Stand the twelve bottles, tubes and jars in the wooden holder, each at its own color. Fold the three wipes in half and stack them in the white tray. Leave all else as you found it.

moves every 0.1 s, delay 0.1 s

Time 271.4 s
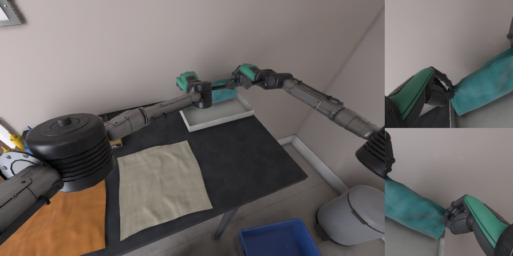C548 R546605411477586545470450581000t517542623i522555622m504545615r490542560l478540555e590562291 L500603394490586549529550418000t518458623i522444624m504456614r490460566l479461560e456556287 E491541

R500511502 L499512502
R500512500 L499512501
R501511497 L501511498
R503509493 L502510494
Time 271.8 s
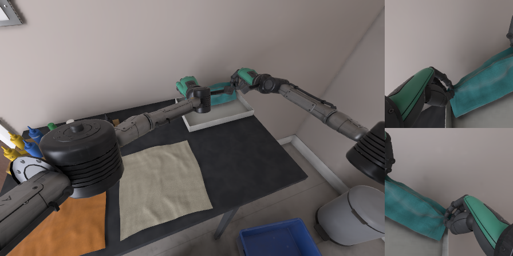C548 R546610411477586545470450581000t517542623i522555622m504545615r490542560l478540555e588564291 L499608395490586549529550418000t518458623i522444624m504456614r490460566l479461560e459558285 E491541

R504506491 L504508490
R503506489 L503506489
R503505489 L503506489
R503505490e510498494 L503506489
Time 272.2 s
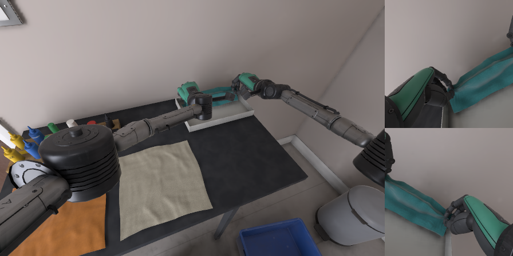C548 R547612407477586545470450581000t517542623i522555622m504545615r490542560l478540555e592565288 L501611390490586550529550419000t518458623i522444624m504456614r490460566l479461560e456560285 E491541

R503505491 L504506490
R503503493 L503504493
R501502495 L502502496
hold
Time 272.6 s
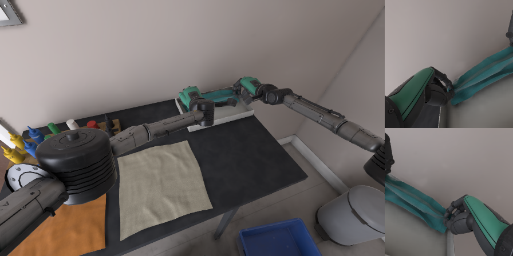C548 R548614404477586545470450581000t517542623i522555622m504545615r490542560l478540555e594564286 L502613387490586550529550419000t518458623i522444624m504456614r490460566l479461560e455562285 E491541

hold
hold
hold
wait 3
R501500497 L501499497499499499500e498496501
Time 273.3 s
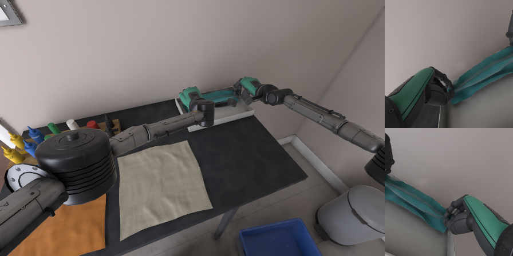C548 R548614404477586545470450581000t517542623i522555622m504545615r490542560l478540555e594564286 L502613387490586549529550418000t518458623i522444624m504456614r490460566l479461560e455562285 E491541

R502500494499500500500 L502499494
R504500491498500500500 L503499491499500500500
R504499490498500500500 L503500489498500499500
R504499489497500499500 L503500489497500499500
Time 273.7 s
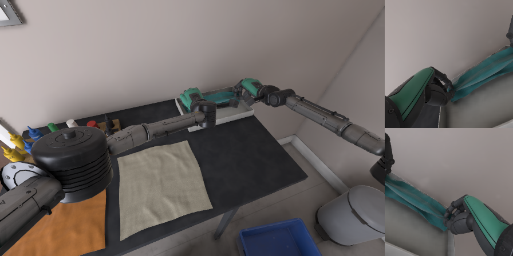C548 R550614401477587543470451582000t517542623i522555622m504545615r490542560l478540555e597565284 L503613384491587548530548418000t518458623i522444624m504456614r490460566l479461560e452561285 E491541

R503501489497500499500 L504501489497500499500
R504501489497500499500 L504501490497500499500
R503501489497500499500 L503501490497500499500
R503501491497500499500 L503501491497500499500
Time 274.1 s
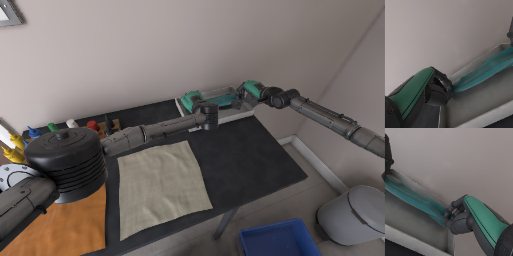C548 R551615396479589539470456584000t517542623i522555622m504545615r490542560l478540555e600564281 L505614379492589544531544416000t518458623i522444624m504456614r490460566l479461560e450562285 E491541

R502501493 L503501493
R501500496499500500500 L501501496
L501500498499500500500
hold
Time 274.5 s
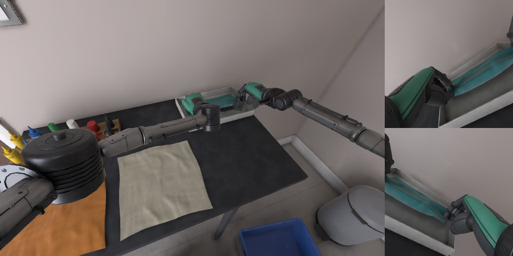C548 R552615394479590537470457585000t517542623i522555622m504545615r490542560l478540555e602564280 L506614377492590542531542415000t518458623i522444624m504456614r490460566l479461560e449562285 E491541

hold
hold
R500502499498500499500 L500502500499500499500
R500505499497500499500 L500505499498500499500
R500507499496500498500 L500508499497500499500
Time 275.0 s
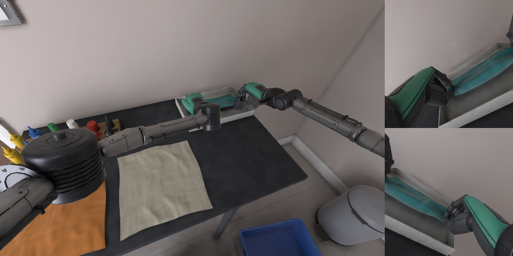C548 R552616394480591536469459586000t517542623i522555622m504545615r490542560l478540555e601564280 L506615377493591541532541414000t518458623i522444624m504456614r490460566l479461560e450562285 E491541

R500507499496500498500 L500508499496501499500
R500506500496500498500 L499508500496501498500
R499506502497500499500 L499507502497500498500
R498504505498500499500 L498504505498500499500
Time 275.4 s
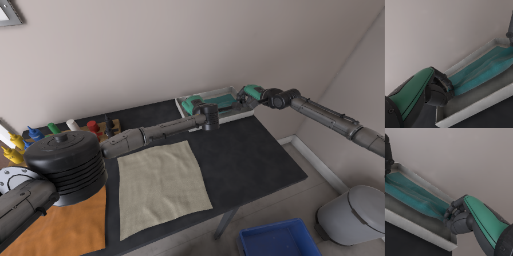C548 R552619394482593531468465588000t517542623i522555622m504545615r490542560l478540555e599564282 L506619377495593536532536412000t518458623i522444623m504456614r490460566l479461560e450563285 E491541

R498503507 L498502507
R497501508 L497500508
R497501508 L496500508
R497500508 L497500508
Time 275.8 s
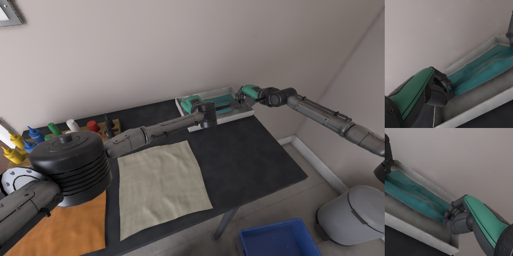C548 R551620397482594529468466589000t517542623i522555622m504545615r490542560l478540555e596565285 L504620380495594535532534412000t518458623i522444623m504456614r490460566l479461560e453563284 E491541

R497500506 L498501506
R499500504 L499500504
R500500501
hold
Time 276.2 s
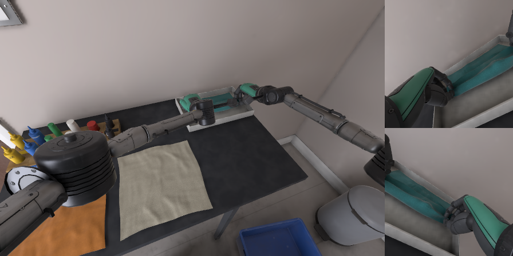C548 R550620399482594530468466589000t517542623i522555622m504545615r490542560l478540555e594565286 L504620382495594535532534412000t518458623i522444623m504456614r490460566l479461560e454562284 E491541

hold
hold
Rt497490501i499511503m499510506
hold
Ri498511503m500511506
